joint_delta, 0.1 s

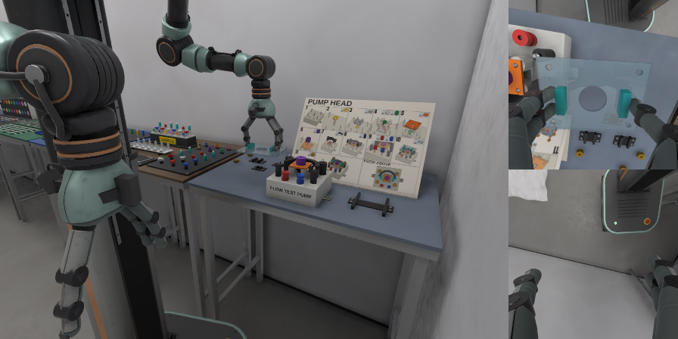R joints -44 19 125 13 -80 -79, 181 -289 138, 0 0 -100, 0 100 0, 126, tips 0 -75 146, 12 74 147, -12 74 147. L joints -35 27 120 21 -83 2, 233 323 141, 0 0 -100, -98 20 0, 87, tips 0 52 146, 12 -52 147, -12 -52 147. Torso joints 945. Base. Camera 412 -512 374, -22 91 -35, 97 23 -2

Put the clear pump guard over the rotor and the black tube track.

R501501499501500500500 L589439486467415449485t500485499i500512500m500511500
